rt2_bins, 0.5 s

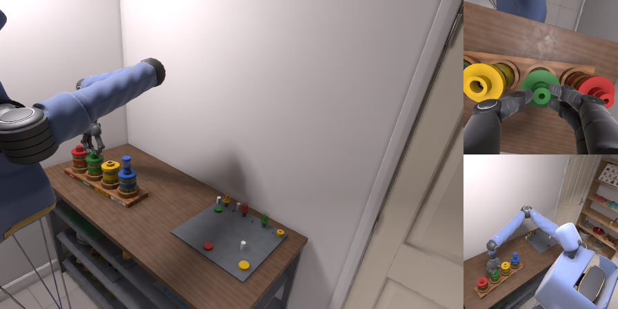R 625 216 190, 0 3 -100, 1 100 3, 27, tips 0 -26 176, 15 24 178, -15 24 178. Base. Camera -346 -1066 951, 82 38 -44, 46 -88 10

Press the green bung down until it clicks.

0 128 127 136 128 128 128 216 128 132 128 128 124 128 128 123 128 128 128 128
